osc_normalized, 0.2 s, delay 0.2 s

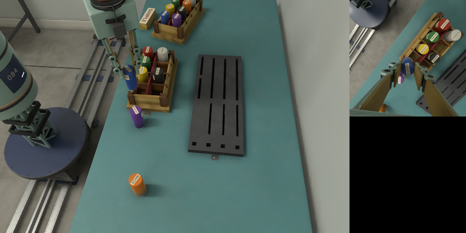R 694 -92 168, 0 0 -100, 85 52 1, 37. Camera 968 -684 775, -13 56 -82, 99 14 -5

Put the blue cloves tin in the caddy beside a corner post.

[0.021, 0.022, 0.004, -0.004, 0.004, -0.239, 0.64]
